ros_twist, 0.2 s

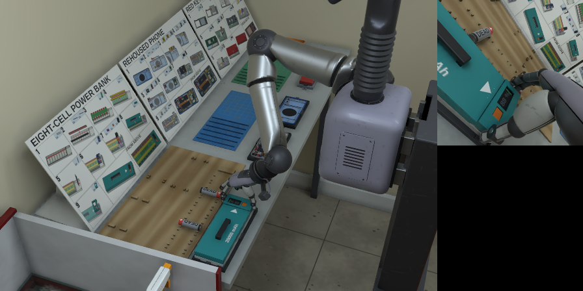R 336 -3 35, 2 -3 -100, 100 -1 2, 72, tips 13 -4 105, 20 80 105, 5 81 105, -8 36 46. Base. Camera -64 1010 1065, 33 -72 -61, -92 -40 -1

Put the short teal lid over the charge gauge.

twist: {linear: {x: -0.003, y: 0.002, z: -0.008}, angular: {x: 0.00, y: 0.00, z: 0.00}}
gripper: {position: 0.057}
thumb: {thumb_x: 0.000, thumb_y: 0.000, thumb_z: 0.000}
index: {index_x: 0.000, index_y: 0.000, index_z: 0.000}
middle: {middle_x: 0.000, middle_y: 0.000, middle_z: 0.000}
ring: {ring_x: 0.000, ring_y: 0.000, ring_z: 0.000}
cmd_vel: {linear: {x: 0.000, y: 0.000}, angular: {z: 0.00}}
